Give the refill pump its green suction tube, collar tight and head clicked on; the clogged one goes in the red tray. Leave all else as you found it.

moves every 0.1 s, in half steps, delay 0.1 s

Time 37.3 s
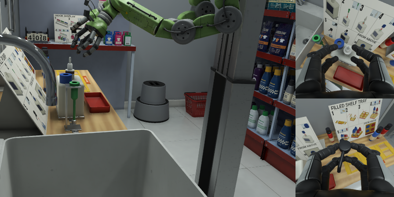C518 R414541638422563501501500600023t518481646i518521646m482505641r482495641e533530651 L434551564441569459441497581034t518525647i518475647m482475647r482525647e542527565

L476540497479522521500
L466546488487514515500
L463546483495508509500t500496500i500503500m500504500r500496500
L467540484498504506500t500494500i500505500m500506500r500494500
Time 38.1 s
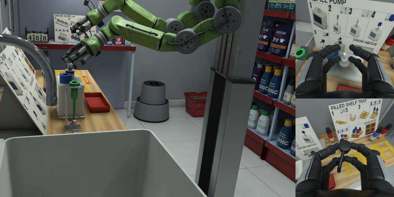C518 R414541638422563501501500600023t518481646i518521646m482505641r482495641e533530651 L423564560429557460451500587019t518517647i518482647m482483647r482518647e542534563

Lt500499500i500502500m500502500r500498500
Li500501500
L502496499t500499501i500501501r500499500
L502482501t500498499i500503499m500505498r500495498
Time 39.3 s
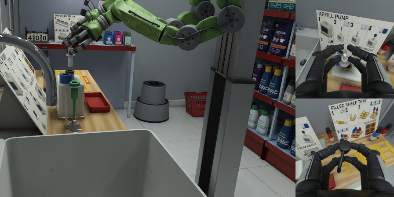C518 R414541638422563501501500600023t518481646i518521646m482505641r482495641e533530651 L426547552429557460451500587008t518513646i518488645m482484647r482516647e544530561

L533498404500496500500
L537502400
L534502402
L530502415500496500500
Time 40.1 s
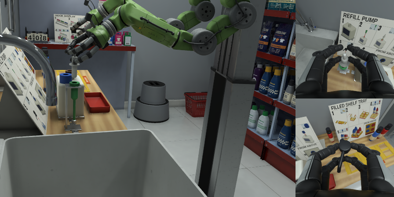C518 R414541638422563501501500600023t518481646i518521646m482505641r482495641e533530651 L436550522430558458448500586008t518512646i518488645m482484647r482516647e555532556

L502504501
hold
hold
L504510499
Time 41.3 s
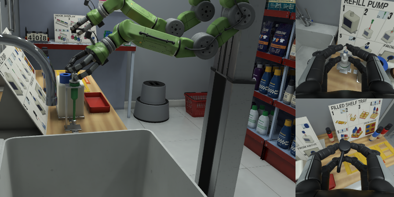C518 R414541638422563501501500600023t518481647i518520646m482505641r482495641e533530651 L436565522430558458448500585008t518512646i518488645m482484646r482516647e556536556

Lt500512501i500487502m500492500r500508500
Lt500516501i500483501m500487500r500514500
Lt500513501i500486501m500487500r500513500
hold
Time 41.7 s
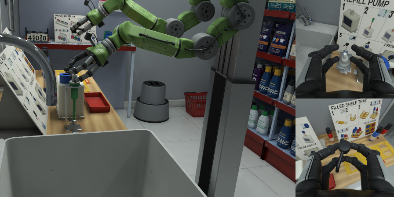C518 R414541638422563501501500600023t518480647i518519645m482505641r482495641e533530651 L436566522430558458448500585038t518528647i518473646m482473646r482527646e557536556

Lm500496500
Rt500536481i500452465
Li500499500
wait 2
L516488509
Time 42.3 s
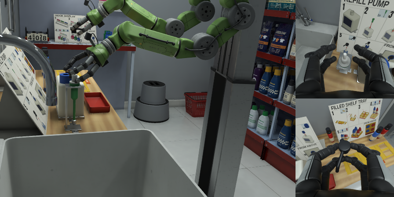C518 R414541638422563501501500600023t518480647i518519645m482505641r482495641e533530651 L436566522430558458448500585045t518531647i518470647m482470646r482530646e557536556

L528476517
L537468528
L536468538499498502500
L521478554499494502500
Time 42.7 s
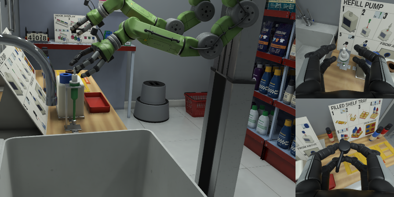C518 R414541638422563501501500600023t518480647i518519645m482505641r482495641e533530651 L443560528430557457448500585045t518531647i518470647m482470646r482530646e563535557

L500486569498492499500
L483494585498490499500
L473500594499490502500
L472502600499488502500
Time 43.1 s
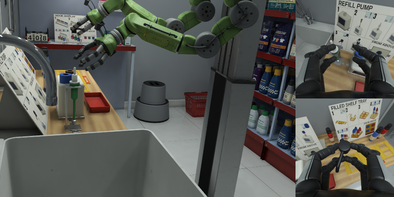C518 R414541638422563501501500600023t518480647i518519645m482505641r482495641e533530651 L440559544433556452442500581045t518531647i518470647m482470646r482530646e557535558

L472502598499488502500
L473502588499490502500
L474508572499492502500
L472516544500494500500
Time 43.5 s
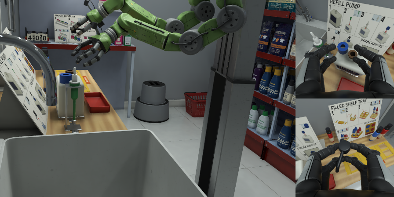C518 R414541638422563501501500600023t518480647i518519645m482505641r482495641e533530651 L434560563436554446435500576045t518531647i518470647m482470646r482530646e544534566

L470526516500496500500
L471532493
L473534479t500497500i500503500m500502500r500498500
L478528477t500494500i500505500m500508500r500492500
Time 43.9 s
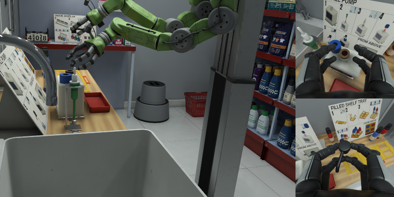C518 R414541638422563501501500600023t518480647i518519645m482505641r482495641e533530651 L427566563437554444434501575044t518530647i518470647m482470646r482530646e538534568

L483522480i500505500m500510500r500490500
L491512489t500494500i500505500m500505500r500495500
Lt500495500i500505500m500504500r500496500
Lt500498500i500502500m500501500r500499500
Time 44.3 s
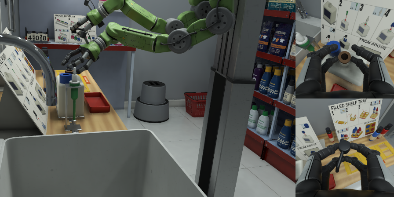C518 R414541638422563501501500600023t518480647i518519645m482505641r482495641e533530651 L424570561437555445434500575030t518522647i518476647m482476647r482524647e536534568

Lt500495498i500508497m500510497r500490497
Rt500536480i499452466 Lt500488495i500518493m500520493r500480493
Lt500484494i500523491m500526490r500474490
L501498498t500490496i500515494m500524491r500476491
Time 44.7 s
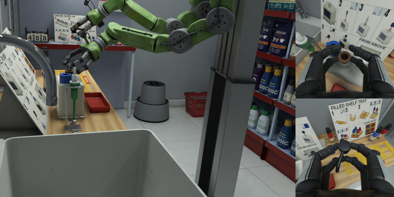C518 R414541638422563501501500600023t518480647i518519645m482505641r482495641e533530651 L424569561437555445434500575002t518511642i518492641m482478646r482521646e536534568

Lt500510504i500487506m500502501r500499501
Lt500512505i500484507m500503501r500499501
hold
L499500498m500505499r500496499
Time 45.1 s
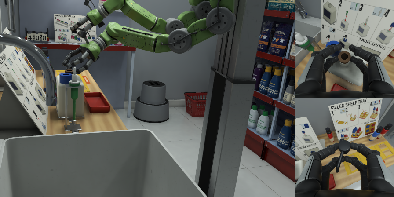C518 R414541638422563501501500600023t518480647i518520645m482505641r482495641e533530651 L424569561437555445434500575022t518519646i518482646m482477648r482523647e536534568

hold
Lt500506500i500494500m500500499r500501499
Lt500511500i500488500m500493499r500508499
Lt500510500m500492499r500510499
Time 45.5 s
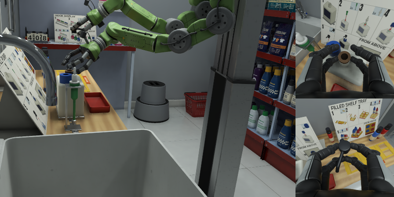C518 R414541638422563501501500600023t518480647i518520645m482505641r482495641e533530651 L424569561437555445434500575034t518526647i518475647m482475647r482525646e536534568

Lm500493499
Lm500497500r500504500
Lr500500501
L502498499
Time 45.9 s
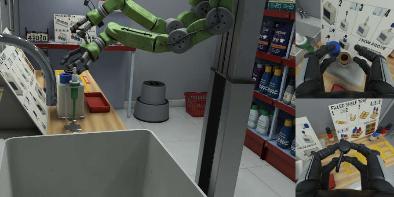C518 R414541638422563501501500600023t518480647i518520645m482505641r482495641e533530651 L424570560437554445434500575047t518531647i518468647m482468646r482532646e536534568

L499498496
Lt500494500i500506500m500505500r500495500
Lt500489500i500511500m500511500r500490500
Lt500495499i500507499m500506499r500493498
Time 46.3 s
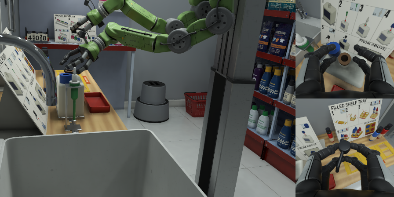C518 R414541638422563501501500600023t518480647i518520645m482505641r482495641e533530651 L423569560437554445434500575036t518526647i518473647m482473646r482528647e535534568

Lt500484495i500523493m500523493r500475492
Rt500537480i499452467 Lt500497500i500503500m500499500r500499500
Lt500492498i500511497m500515496r500486496
Lt500486494i500520491m500531487r500469487
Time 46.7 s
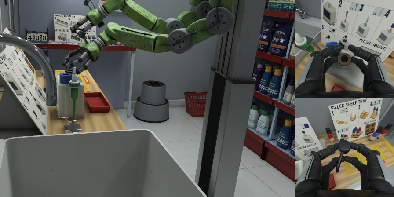C518 R414541638422563501501500600023t518481647i518520645m482505641r482495641e533530651 L423569560437554445434500575015t518517645i518485644m482476646r482524646e535534568

Lt500480490i500528485m500537482r500463482
Lt500509504i500488505m500503501r500497501
Lm500503501r500497501
Lm500504501
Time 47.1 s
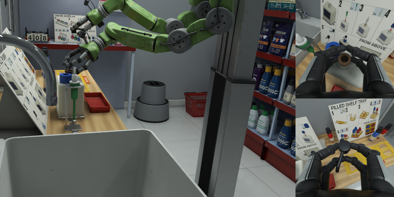C518 R414541638422563501501500600023t518481647i518520645m482505641r482495641e533530651 L423569560437554445434500575012t518516645i518488645m482476647r482524647e535534568

Lt500504501m500506499r500494499
Lm500507499r500493499
Lr500492498
L501498498m500508498
L502484499m500509498r500491498
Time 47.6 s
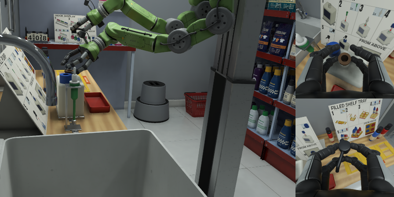C518 R414541638422563501501500600023t518481647i518520645m482505641r482495641e533530651 L423569560437554445434500575024t518520646i518480647m482476648r482524648e535534568

L502466499r500491497
L502452501m500510497r500490497
L502448501r500489497
L502434501m500511497r500489497
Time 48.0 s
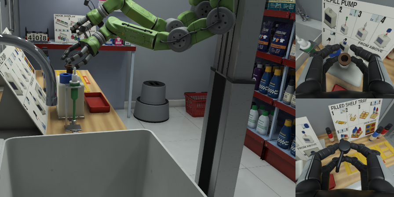C518 R414541638422563501501500600023t518481647i518520645m482505641r482495641e533530651 L423561560437554445434500575024t518520646i518480647m482476648r482524648e535532568

L502420499m500512497r500488496
Ri499452468 L502402499m500512496
Ri499452468 L502388499m500513496r500487496
Ri499452468 L502384501r500486496
